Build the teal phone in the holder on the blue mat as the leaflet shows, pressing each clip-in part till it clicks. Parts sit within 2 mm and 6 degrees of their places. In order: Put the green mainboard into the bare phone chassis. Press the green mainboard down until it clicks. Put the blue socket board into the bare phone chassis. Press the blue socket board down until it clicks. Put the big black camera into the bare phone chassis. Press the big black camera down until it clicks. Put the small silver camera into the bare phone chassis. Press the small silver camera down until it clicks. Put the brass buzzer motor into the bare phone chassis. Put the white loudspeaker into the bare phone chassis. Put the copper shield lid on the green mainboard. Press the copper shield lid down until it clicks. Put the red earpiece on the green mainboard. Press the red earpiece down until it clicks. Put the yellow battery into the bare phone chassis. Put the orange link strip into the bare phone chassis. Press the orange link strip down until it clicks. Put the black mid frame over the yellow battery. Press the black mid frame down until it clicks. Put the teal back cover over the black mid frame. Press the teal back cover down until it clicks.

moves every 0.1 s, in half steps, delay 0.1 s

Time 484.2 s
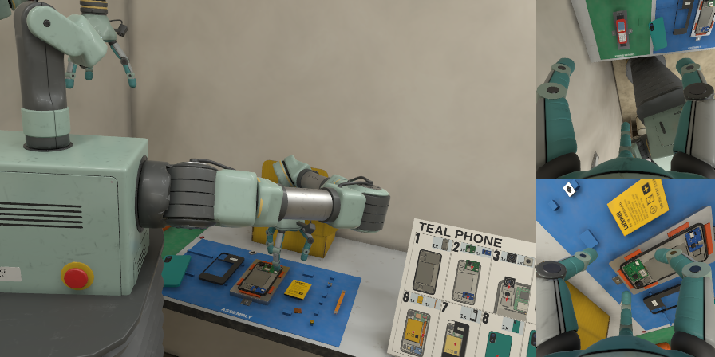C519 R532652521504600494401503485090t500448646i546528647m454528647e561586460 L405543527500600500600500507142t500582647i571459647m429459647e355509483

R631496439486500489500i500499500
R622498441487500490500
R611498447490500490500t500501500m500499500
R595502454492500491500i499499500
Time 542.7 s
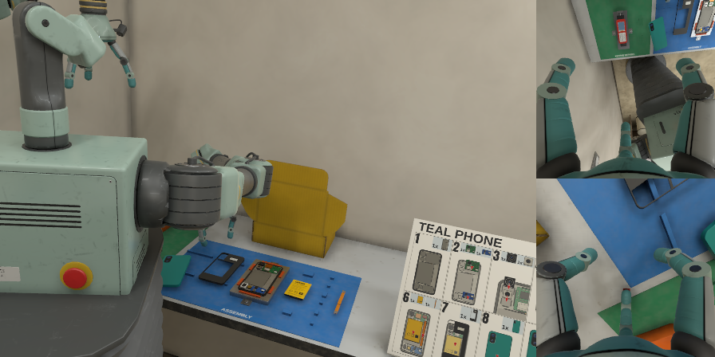C519 R474661564513598485402510483087t500448647i545526647m457526646e501593512 L404543527500600500600500507142t500582647i571459647m429459647e355509483

R511502503m496500501
R510504501
R506502500m496500501
R503498497
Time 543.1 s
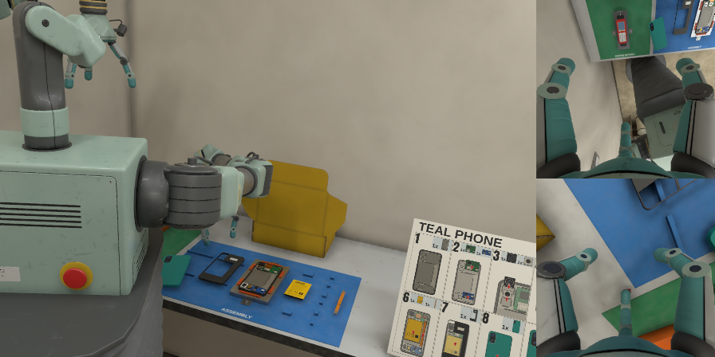C519 R475661564513598485402510483087t500448647i545526647m457526646e501592512 L404543527500600500600500507142t500582647i571459647m429459647e355509483

R503492497m495500501
R501482496
R500474497499500499500
R499470496m499501500
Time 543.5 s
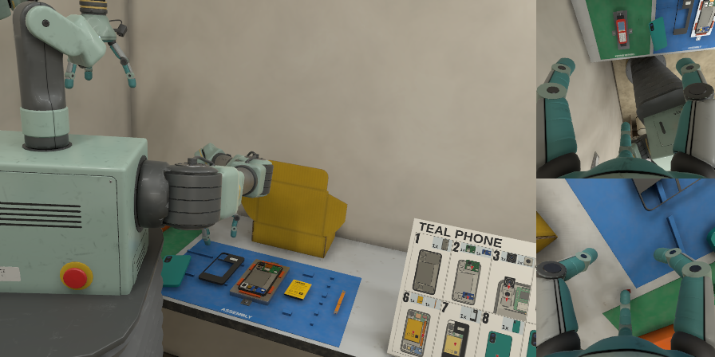C519 R476660565513598484402510483090t500448647i545526647m453526647e502591512 L404544527500600500600500507142t500582647i571459647m429459647e355509483

R499472496m502500500
R499478496m502500499
Rm502500499
hold
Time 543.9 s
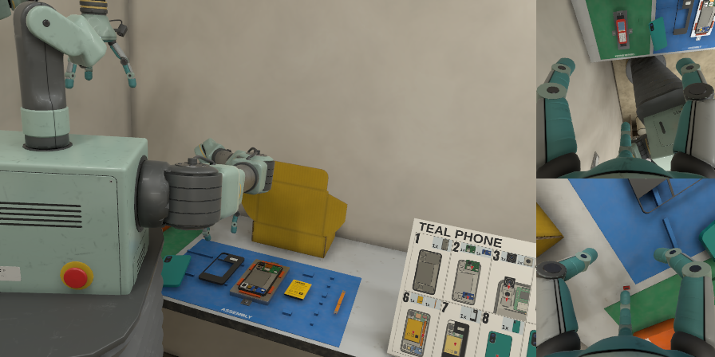C519 R476656564513598484402511483089t500448647i545526647m454526647e502589512 L404543527500600500600500507142t500582647i571459647m429459647e355509483

hold
hold
R494492503503506500500t500508500i493496500m508496500
R487490510506510503500t500512496i490494496m511494496
R479488518510520504500t500512494i490494494m511494494
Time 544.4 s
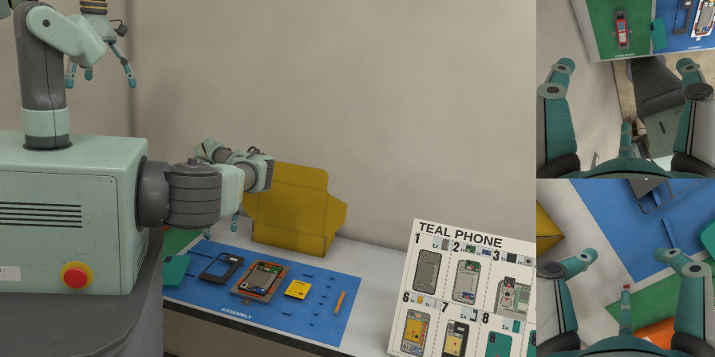C519 R476656565513598484402511484081t500452647i542524647m458524646e502589512 L404543527500600500600500507142t500582647i571459647m429459647e355509483

R473490524514526506500t500511490i490494489m511494488
R467494529520536509500t500512489i490494489m510494489
R464500532521540510500t500511492i490494492m509494493
R469510531520540511500i491495496m509494497
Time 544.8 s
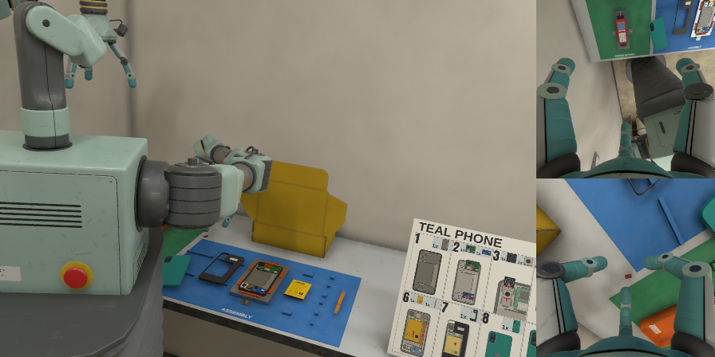C519 R471655569508599490400508499048t500468635i528516635m473516634e500590512 L404543527500600500600500507142t500582647i571459647m429459647e355509483

R476522524517534511500i492495499m510494499
R483528517514526509500t500502500i489494500m510494500
R487530510510518507500t500504500i495497500m505498500
R490528504t500506500i495497500m504498500
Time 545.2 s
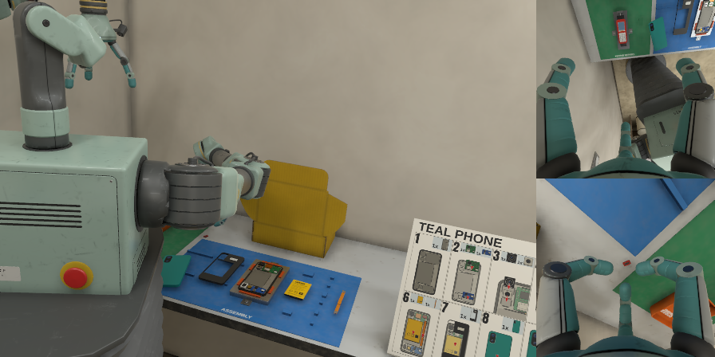C519 R468658574501600498402502517028t500473633i518510633m483509633e499595512 L404543527500600500600500507142t500582647i571459647m429459647e355509483

R494524500t500505500
R497518497t500504500
Rt500504500
R500504497t500505500
